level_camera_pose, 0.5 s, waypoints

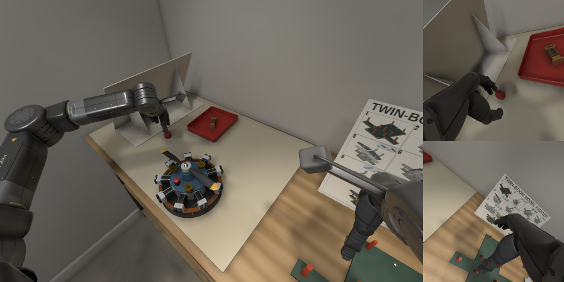R 216 324 137, 0 100 0, 67 0 74, 96, tips 15 -12 123, 21 106 124, 4 106 125, -13 107 122, -28 104 102. L -222 468 602, 0 100 0, 21 0 -98, 42, tips 15 -19 124, 24 -76 125, 6 -75 125, -10 -40 66, -22 -39 60. Base. Camera 1398, -5 68 73, 100 8 0
R554581284500600500567500574096t500500500i500500500m500500500r500500500l500500500 L444617401500600500521500402042t500500500i500500500m500500500r500500500l500500500 B500500500

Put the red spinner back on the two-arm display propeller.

L440623409500600500535500406042m500501500
